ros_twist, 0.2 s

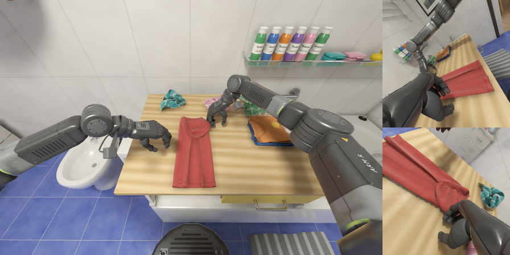R 592 -135 861, -2 -25 -97, 8 96 -25, 28, tips 15 25 125, 21 68 126, 4 69 126, -13 68 122, -28 71 109. L 396 116 937, 6 -16 -98, -34 92 -17, 26, tips 15 -26 124, 21 -67 125, 4 -67 125, -12 -68 122, -27 -70 109. Base. Head 0 45. Camera 97 1 1373, 67 0 -74, 0 -100 0

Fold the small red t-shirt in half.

right_twist: {linear: {x: 0.000, y: 0.029, z: 0.002}, angular: {x: 0.00, y: 0.00, z: 0.00}}
right_gripper: {position: 0.029}
right_thumb: {thumb_x: 0.000, thumb_y: 0.000, thumb_z: 0.000}
right_index: {index_x: 0.000, index_y: 0.000, index_z: 0.000}
right_middle: {middle_x: 0.000, middle_y: 0.000, middle_z: 0.000}
right_ring: {ring_x: 0.000, ring_y: 0.000, ring_z: 0.000}
right_little: {little_x: 0.000, little_y: 0.000, little_z: 0.000}
left_twist: {linear: {x: 0.000, y: 0.000, z: 0.000}, angular: {x: 0.00, y: 0.00, z: 0.00}}
left_gripper: {position: 0.026}
left_thumb: {thumb_x: 0.000, thumb_y: 0.000, thumb_z: 0.000}
left_index: {index_x: 0.000, index_y: 0.000, index_z: 0.000}
left_middle: {middle_x: 0.000, middle_y: 0.000, middle_z: 0.000}
left_ring: {ring_x: 0.000, ring_y: 0.000, ring_z: 0.000}
left_little: {little_x: 0.000, little_y: 0.000, little_z: 0.000}
cmd_vel: {linear: {x: 0.000, y: 0.000}, angular: {z: 0.00}}
head: {pan: 0.00, tilt: 0.00}
